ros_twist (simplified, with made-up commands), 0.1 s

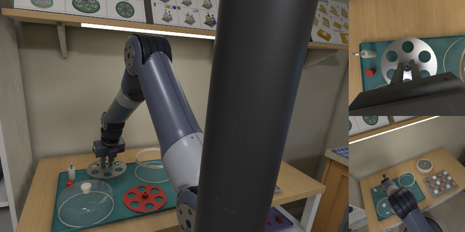R 644 -50 71, 35 -3 -94, -8 -100 0, 21. Base. Camera -133 281 540, 72 -63 -29, -64 -77 7

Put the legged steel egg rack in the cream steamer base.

twist: {linear: {x: -0.014, y: -0.077, z: 0.201}, angular: {x: 0.00, y: -0.01, z: -0.09}}
gripper: {position: 0.000}
cmd_vel: {linear: {x: 0.000, y: 0.000}, angular: {z: 0.00}}
